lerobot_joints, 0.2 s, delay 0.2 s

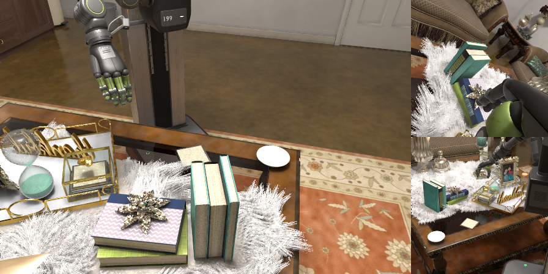R joints 169 20 -29 118 39 -16 -72, 455 -326 815, 0 1 -100, 100 0 0, 56, tips 17 14 114, 25 86 113, 6 88 114, -11 89 111, -28 88 95. Torso joints 600. Camera 1198 -518 1221, -68 42 -60, 51 86 2
{"j1.pos": 169.4, "j2.pos": 19.5, "j3.pos": -29.5, "j4.pos": 118.0, "j5.pos": 39.4, "j6.pos": -15.7, "j7.pos": -71.8, "grip.pos": 67, "thumb_x.pos": 16.5, "thumb_y.pos": 14.3, "thumb_z.pos": 113.6, "index_x.pos": 24.7, "index_y.pos": 85.5, "index_z.pos": 113.3, "middle_x.pos": 6.4, "middle_y.pos": 87.8, "middle_z.pos": 114.4, "ring_x.pos": -11.4, "ring_y.pos": 88.9, "ring_z.pos": 111.3, "little_x.pos": -28.5, "little_y.pos": 88.3, "little_z.pos": 95.4, "t1.pos": 600.3}

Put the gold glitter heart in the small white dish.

{"j1.pos": 169.5, "j2.pos": 36.5, "j3.pos": -40.1, "j4.pos": 110.0, "j5.pos": 36.2, "j6.pos": -16.5, "j7.pos": -86.4, "grip.pos": 72, "thumb_x.pos": 16.5, "thumb_y.pos": 11.9, "thumb_z.pos": 113.7, "index_x.pos": 24.8, "index_y.pos": 88.4, "index_z.pos": 113.0, "middle_x.pos": 6.5, "middle_y.pos": 88.2, "middle_z.pos": 114.4, "ring_x.pos": -11.4, "ring_y.pos": 88.7, "ring_z.pos": 111.3, "little_x.pos": -28.5, "little_y.pos": 87.6, "little_z.pos": 95.9, "t1.pos": 600.9}
